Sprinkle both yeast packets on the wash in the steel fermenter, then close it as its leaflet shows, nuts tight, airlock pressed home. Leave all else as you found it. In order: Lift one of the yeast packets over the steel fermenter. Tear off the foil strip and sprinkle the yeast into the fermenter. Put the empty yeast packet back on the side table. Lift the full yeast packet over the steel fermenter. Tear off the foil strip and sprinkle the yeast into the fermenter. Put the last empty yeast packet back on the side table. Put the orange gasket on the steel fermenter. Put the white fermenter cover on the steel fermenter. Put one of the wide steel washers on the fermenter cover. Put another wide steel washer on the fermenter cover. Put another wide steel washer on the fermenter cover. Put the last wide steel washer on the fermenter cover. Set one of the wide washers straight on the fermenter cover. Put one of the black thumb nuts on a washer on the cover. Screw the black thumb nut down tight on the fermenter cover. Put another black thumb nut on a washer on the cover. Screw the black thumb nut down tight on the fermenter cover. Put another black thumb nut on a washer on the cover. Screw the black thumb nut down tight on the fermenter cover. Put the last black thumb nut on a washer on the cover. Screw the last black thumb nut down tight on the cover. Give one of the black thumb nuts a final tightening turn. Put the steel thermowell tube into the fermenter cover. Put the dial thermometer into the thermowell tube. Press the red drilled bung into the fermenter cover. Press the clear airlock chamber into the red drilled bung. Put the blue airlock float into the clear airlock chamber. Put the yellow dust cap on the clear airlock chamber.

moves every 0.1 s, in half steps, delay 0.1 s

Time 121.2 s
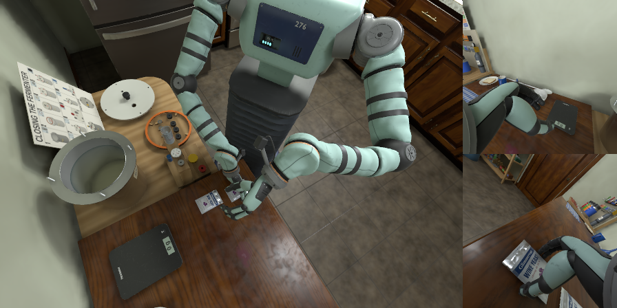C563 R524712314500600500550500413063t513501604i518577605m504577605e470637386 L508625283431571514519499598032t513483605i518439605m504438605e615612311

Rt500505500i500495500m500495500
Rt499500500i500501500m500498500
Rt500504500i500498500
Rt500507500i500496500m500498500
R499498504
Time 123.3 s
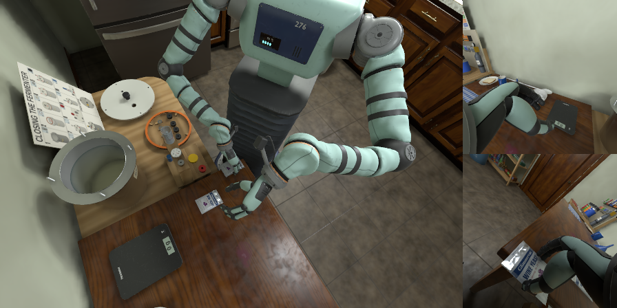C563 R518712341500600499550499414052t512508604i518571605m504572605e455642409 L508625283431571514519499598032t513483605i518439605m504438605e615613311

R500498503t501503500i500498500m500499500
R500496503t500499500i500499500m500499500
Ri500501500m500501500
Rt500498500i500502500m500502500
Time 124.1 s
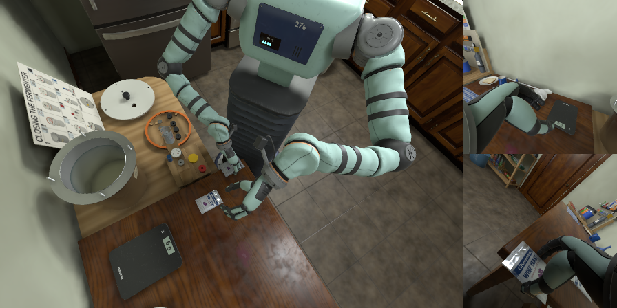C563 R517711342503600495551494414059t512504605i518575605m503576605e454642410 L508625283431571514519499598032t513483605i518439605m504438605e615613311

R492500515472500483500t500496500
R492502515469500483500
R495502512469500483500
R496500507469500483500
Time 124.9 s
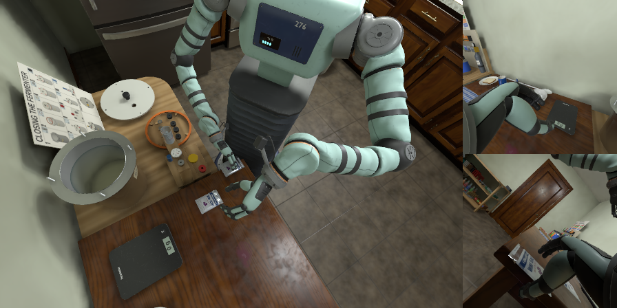C563 R516712344528584454543446428068t512499605i518579605m503580605e461652436 L508625283431571514519499598032t513483605i518439605m504438605e615613311

R499500507469502483500
R497500506471502482500
R499500504472500483500
R499500504477500487500
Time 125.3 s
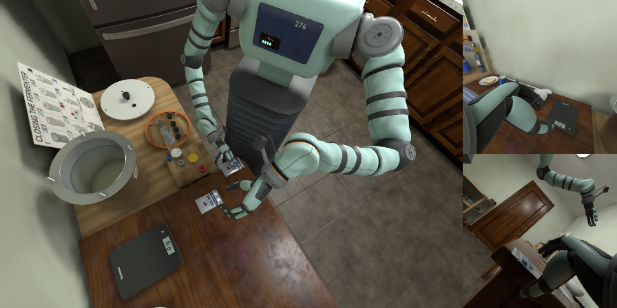C563 R515712345537568437535427442068t512499605i518579605m503580605e471657441 L508625283431571514519500598032t513483605i518439605m504438605e615613311

R500498503482500490500
R500498503490500493500
R501498501494500497500
hold
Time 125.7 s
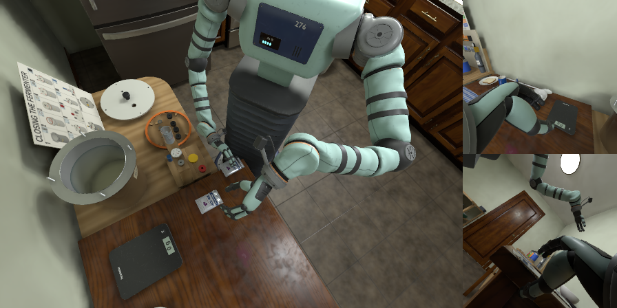C563 R515712345541558430530418451068t512499605i518579605m503580605e475659439 L508625283431571514519499598032t513483605i518439605m504438605e615613311

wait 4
R500498500
hold
R501498501
hold
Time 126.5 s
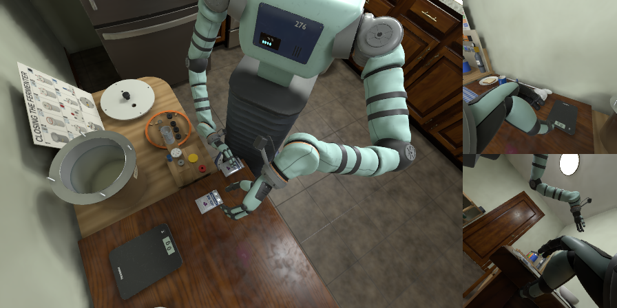C563 R515712345542557429529418451068t512499605i518579605m503580605e476659439 L508625283431571514519500598032t513483605i518439605m504438605e615613311

hold
Rt500505500i500495500m500495500
hold
Rt500505500m500495500
Rt500505500i500495500m500495500
Rt500505500i500495500m500495500
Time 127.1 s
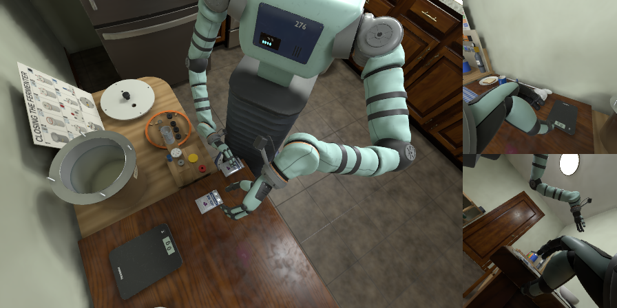C563 R515712345542557429529418451059t512503605i518575605m503575605e476659439 L508625283431571514519500598032t513483605i518439605m504438605e615613311

Ri500495500m500495500
Rt500504500i500495500m500495500
Rt500504500i500495500m500495500
Rt500504500i500495500m500495500
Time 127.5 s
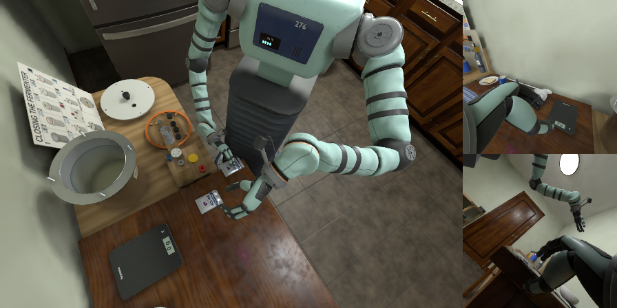C563 R515712345542557429529418451048t513508605i518569605m504569605e476659439 L508625283431571514519500598032t513483605i518439605m504438605e615613311

Rt500504500i500495500m500495500
Rt500504500i500495500m500495500
Rt500504500i500495500m500495500
Rt500504500i500495500m500495500
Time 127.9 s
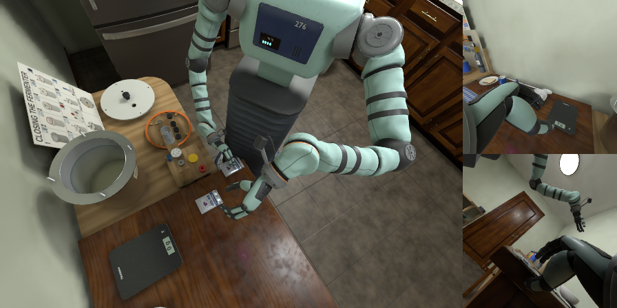C563 R515712345542557429529418451036t513513605i518562605m504562605e476659439 L508625283431571514519500598032t513483605i518439605m504438605e615613311

Rt500504500i500495500m500495500
Rt500505500i500495500m500495500
Rt500505500i500494500m500495500
Rt500505500i500494500m500495500
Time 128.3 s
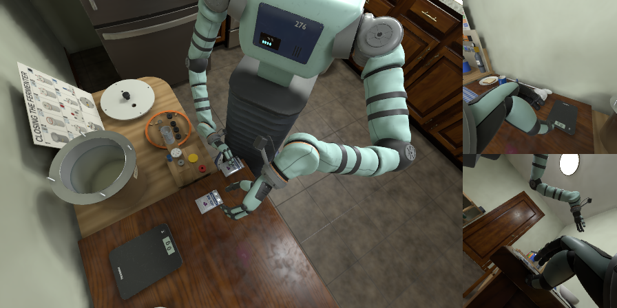C563 R515712345542557429529418451027t513517605i518557605m504557605e476659439 L508625283431571514519500598032t513483605i518439605m504438605e615613311

Rt500505500i500494500m500495500
Rt500505500i500494500m500494500
Rt500505500i500494500m500494500
Rt500505500i500494500m500494500
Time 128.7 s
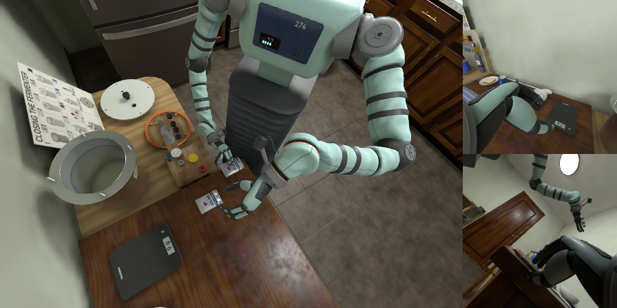C563 R515712345542557429529418451015t513523605i518550606m504551606e476659439 L508625283431571514519500598032t513483605i518439605m504438605e615613311

Rt500501500i500497500m500494500
Rt500504499i500496499m500499499
Rt501510497i499494497m500498498
Rt501516495i499491496m500497497
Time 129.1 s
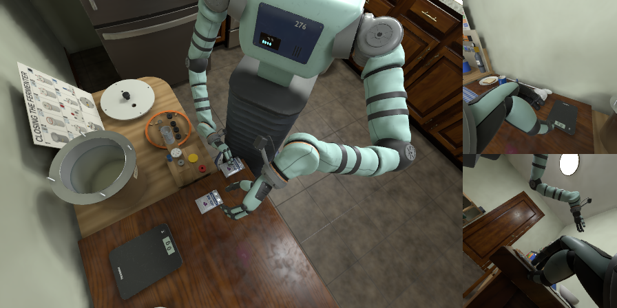C563 R515712345542557429529418451010t513524605i518546606m504547606e476659439 L508625283431571514519500598032t513483605i518439605m504438605e615613311

Rt501516495i499490496m500496498
Rt501514496m500495498
Rt501512496
Rm500494497
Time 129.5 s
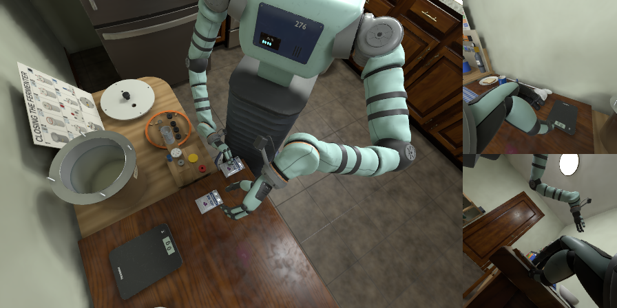C563 R516712345542557429529418451007t513527604i517547606m503548606e476659439 L508625283431571514519500598032t513483605i518439605m504438605e615613311

hold
hold
hold
hold
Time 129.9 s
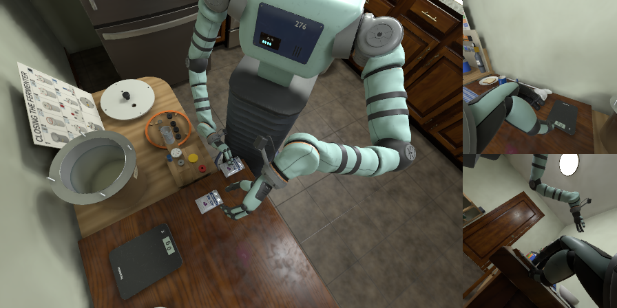C563 R516712344542557429529418451007t513527604i517546606m503547605e476659438 L508625283431571514519500598032t513483605i518439605m504438605e615613311

hold
hold
R501488499
R503478497
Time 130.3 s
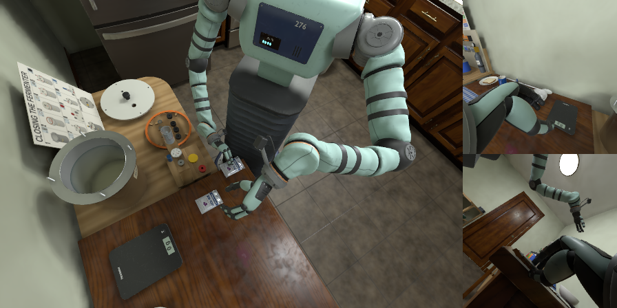C563 R516712344542557429529418451007t513527604i517546606m503547605e475659439 L508625283431571514519500598032t513483605i518439605m504438605e615613311

R503474497t501513496
R504468496
R507456490501500499500
R505444486503502497500
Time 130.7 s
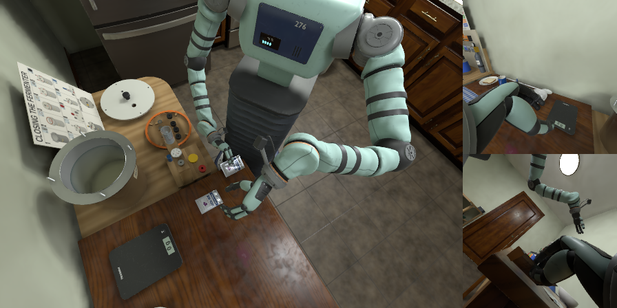C563 R516706343542557429529418451004t513529604i517545606m503546605e473658441 L508625283431571514519499598032t513483605i518439605m504438605e615613311

R500430482507504495500
R494420476512508492500
R487410472516510488500
R483402471519512485500
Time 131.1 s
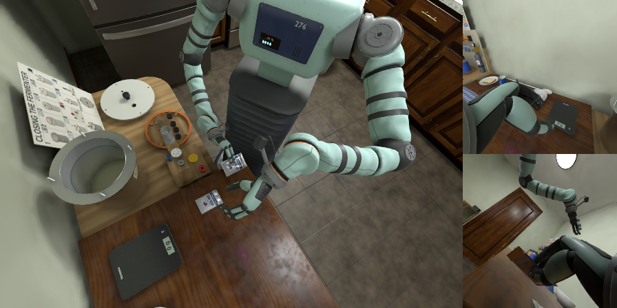C563 R516693339541560432525420445004t513529604i517545606m503546605e469656443 L508625283431571514519500598032t513483605i518439605m504438605e615613311

R483400468522514485500
R483400468522514485500
R483400468522512485500
R478400467522512485500
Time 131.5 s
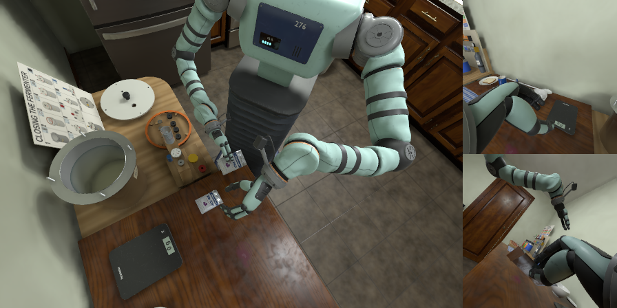C563 R512671332542566438510429431004t513529604i517545606m503546605e461652441 L508625283431571514519500598032t513483605i518439605m504438605e615613311

R471404466523512486500
R463410464525512485500 L497496503
R450418460526510483500 L486492512
R438430461529508483500 L473486521
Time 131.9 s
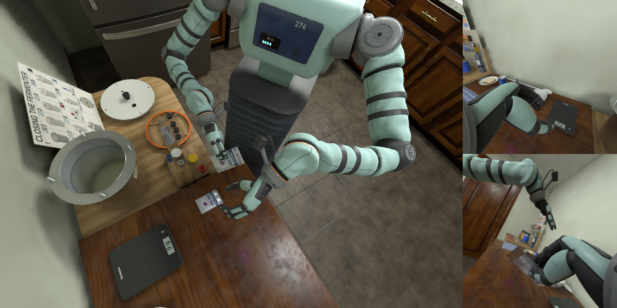C563 R505649323546572448494445417004t513529604i517545606m503546605e449643427 L508625283431571514519499598032t513483605i518439605m504438605e613613311

R426446460529506483500 L451480534
R416458462529504483500 L434476543e437490495
R407470462529502483500 L422474551
R405480463527502482500 L418480553
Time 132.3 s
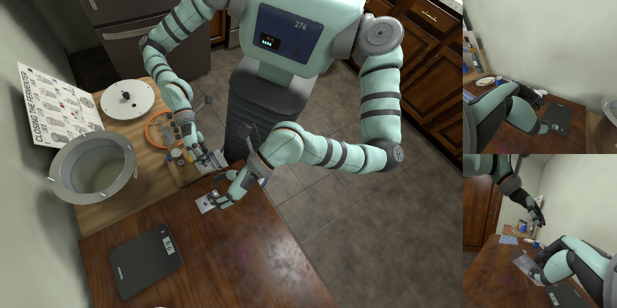C563 R490639316553575461485463408004t513529604i517545606m503546605e438628419 L498622289431571514519499598032t513483605i518439605m504438605e604612310

R402486463527502482500 L424504542499500501500
R403486464526502483500 L438526527
R416488468525500485500 L460530515
R433490472520500486500 L476522508
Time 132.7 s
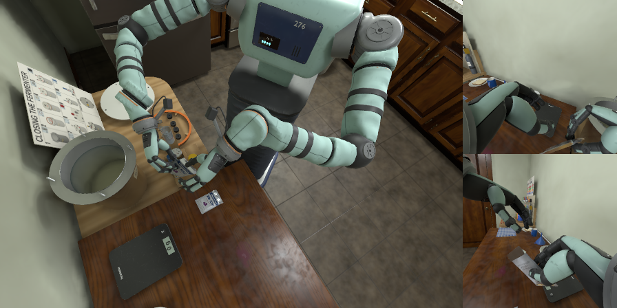C563 R466636307564574478481488403004t513529604i517545606m503546605e431610411 L479624298431571514519500598032t513483605i518439605m504438605e586613314

R454492483514500491500 L492510503
R471494490510500495500
R487494496505500497500
hold
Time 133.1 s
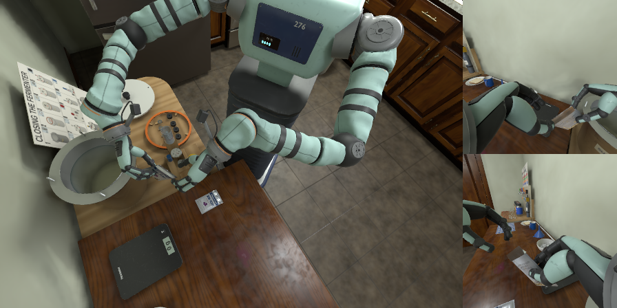C563 R456635303569571486481499402004t513529604i517545606m503546605e432608406 L477626299431571514519500598032t513483605i518439605m504438605e585614314

hold
hold
R503498500
hold
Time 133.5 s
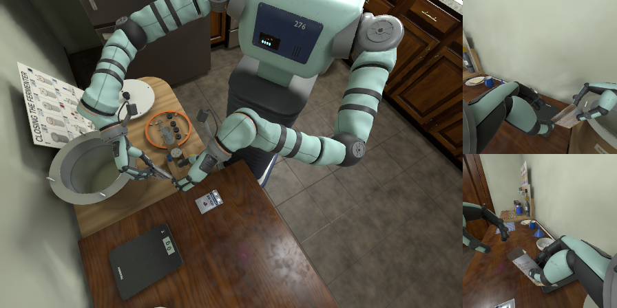C563 R456635303570570486481499402004t513529604i517545606m503546605e432608406 L477626299431571513519500598032t513483605i518439605m504438605e585614314

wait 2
L503498503
hold
R506496503
hold
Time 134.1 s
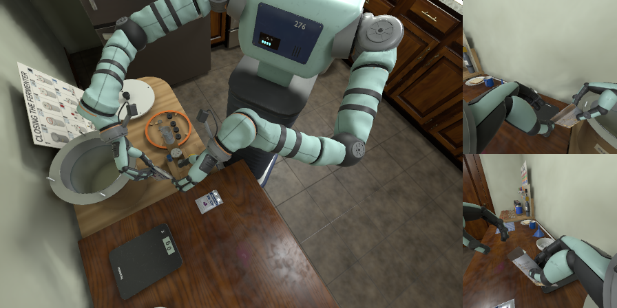C563 R456635303570571486481499402004t513529604i517545606m503546605e432608406 L477626299431571513519500598032t513483605i518439605m504438605e585614314

hold
hold
L499502501497504500500
L496508502494506500500
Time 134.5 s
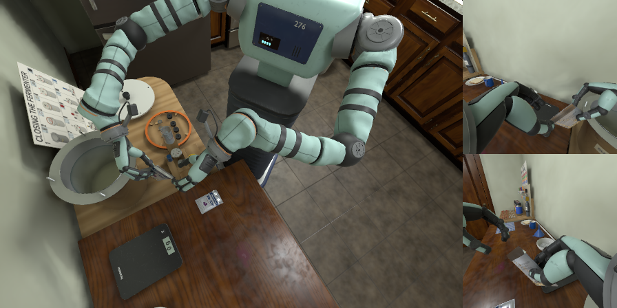C563 R456635303570571486481499402004t513529604i517545606m503546605e432608406 L477627299431571514520501598032t513483605i518439605m504438605e585614315

L493512502492508500500
L490516502489510501500
L487518502490510502500
L486516504493506502500
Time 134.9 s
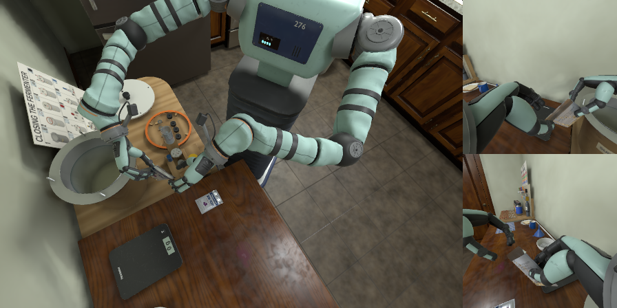C563 R456635303570571486481499402004t513529604i517545606m503546605e432608406 L474630299431572513526507596032t513483605i518439605m504438605e584615315

L488514505
L489512506
L495506503
hold
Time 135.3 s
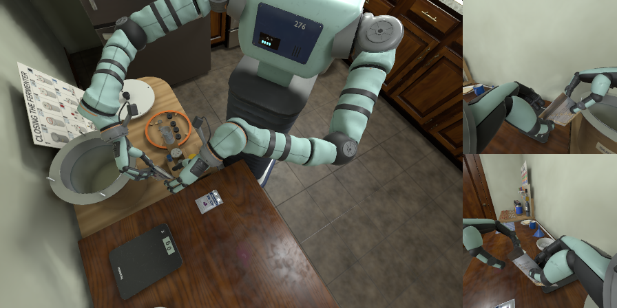C563 R456635303570571486481499402004t513529604i517545606m503546605e432608406 L471634299431572513528509596032t513483605i518439605m504438605e582617317

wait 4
L506496500
hold
hold
hold
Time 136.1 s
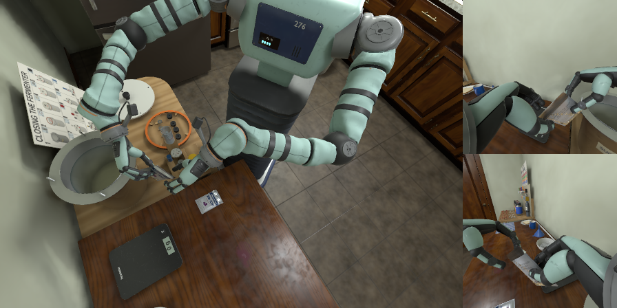C563 R456635303570571486481499402004t513529604i517545606m503546605e432608406 L471634299431571513528509596032t513483605i518439605m504438605e582617317

Lt500494500i500505500m500505500
hold
Lt500494500i500505500m500505500
Lt500495500i500505500m500505500
Lt500495500i500505500m500505500
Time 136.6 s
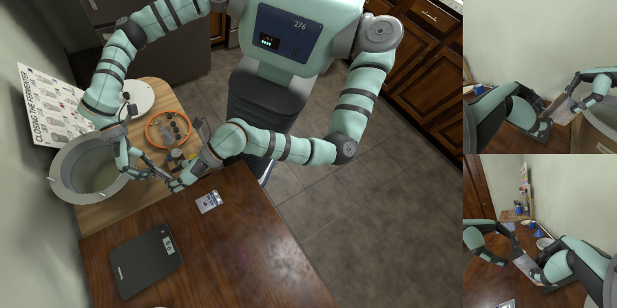C563 R456635303570571486481499402004t513529604i517545606m503546605e432608406 L471634299431571513528509596021t513477605i518444605m504443605e582617317

Lt500495500i500505500m500505500
Lt500495500i500506500m500505500
Lt500495500i500506500m500505500
Lt500495500i500506500m500505500
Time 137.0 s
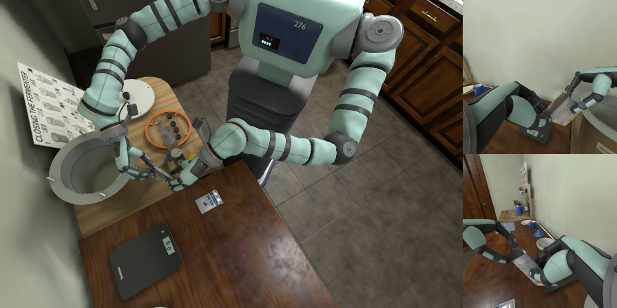C563 R456635303570571486481499402004t513529604i517545606m503546605e432608406 L471634299431571513528509596009t513471605i518450606m504449605e582617317

Lt499494500i500506500m500505500
Lt499494500i500506500m500505500
Lt500497499i500503499m500502500
Lt501491496i499507497m500502498
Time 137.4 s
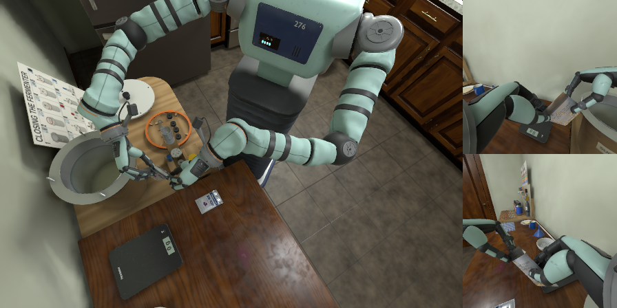C563 R456635303569571486481499402004t512529604i517545606m503546605e432608406 L471634299431571513528509596001t512468606i518455606m504454606e582617317

Lt502483493i499509496m500504497
Lt503478490i499511494m500505497
Lm500504498
hold
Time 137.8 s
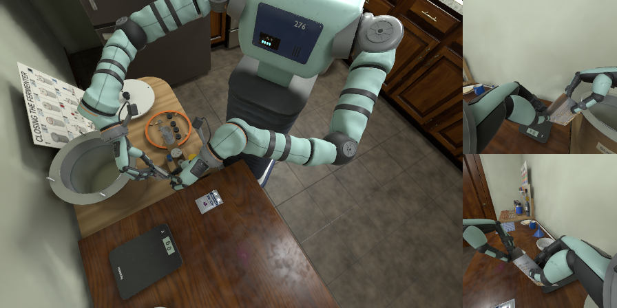C563 R456635303569571486481499402004t512529604i517545606m503546605e432608406 L471634299431571513528509596000t513467605i518456606m503456605e582617317

Li499513494
Lt502481492
hold
hold
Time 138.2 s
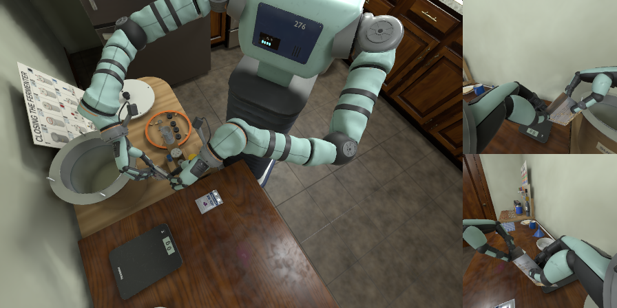C563 R456635303570571486481499402004t512529604i517545606m503546605e432608406 L471634299431572513528509596000t513466604i519455606m503455605e582617317

hold
Rt502516495i499487495m501495498 L506496503t503477489i497516492m501506497
Rt504528487i499480489m501490495 L507496501t505466479i497523486m501510494e505492494
Rt506536479i498473484m501487493 L510496498t506462475i496526484m501512493e507492493
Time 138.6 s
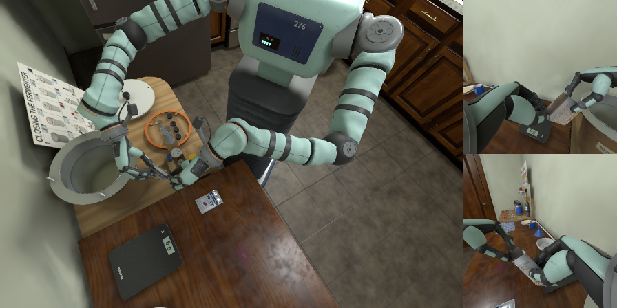C563 R456635303570570486481499402004t513529604i517545606m503546605e432608406 L472634299431571513528509596000t513466604i519456606m504455605e582617317

R501496501t506536478m501487493 L513496498i496526484
Rt505537478i498473484m501487493 L515496498
Rt504536478 L517496496i497527483m502511494
Ri497472483 L520496496
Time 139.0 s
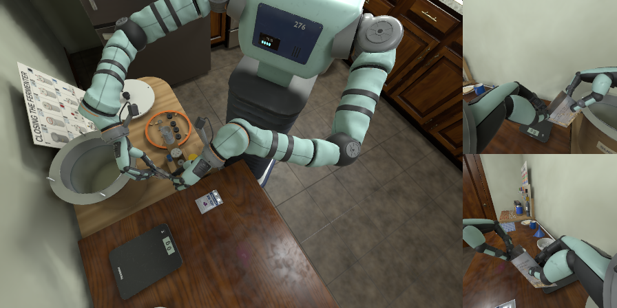C563 R457635303570570486481499402002t514530604i518545606m502545605e432608406 L473634299431571513528509596000t514465604i518455606m502457604e584616316

L520494496
L521494495
L522494496
L521492497
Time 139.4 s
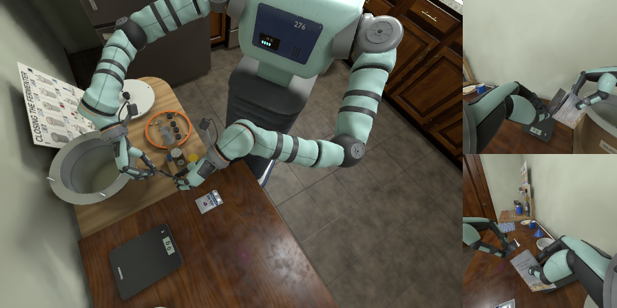C563 R456635303570570486481499402001t515531603i518546606m501544604e432608406 L476633298431572513528509596000t516465604i518455606m507456604e586616315

L524490497
Rt502535479i497471482 L524490497
L522490496
L515492498
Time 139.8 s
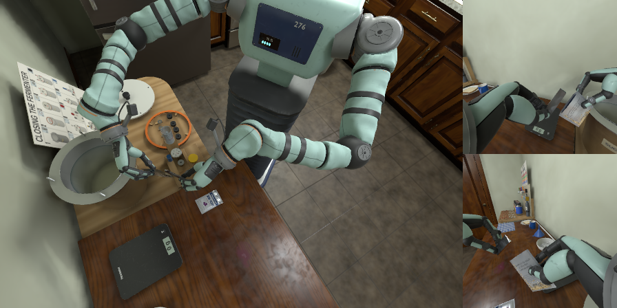C563 R456635303570571486481499402001t515531603i518545606m501544604e432608406 L481632297431571513528509596000t516465604i518455606m507456604e592616314

hold
Rt501535479m503487492
hold
hold
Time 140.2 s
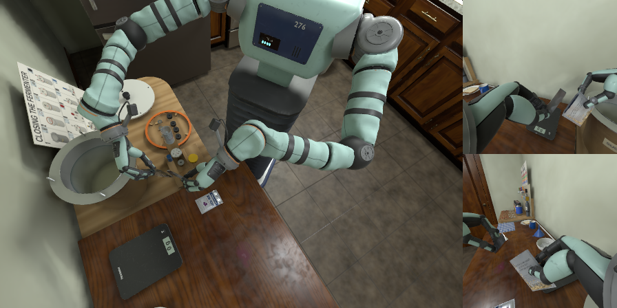C563 R456635303570571486481499402001t515531603i518545606m503544605e432608406 L482632297431571513528509596000t515465604i518455606m507456604e592616314

R489494506497502503500t499529484i497475486m500489494 L514510499498504496500t501469481i497523487m497509495
R470492513495504506500t498524489i498479490m499492496 L525524496497506492500t500474486i498520490m497507497
R450490520490508508500t497520491i498482491m499493496 L539542492494506486500t500478489i498517492m497505498
R435490525486510509500t497517493i498484492m501492496 L549556490492508482500t500481491i498516493m499504498
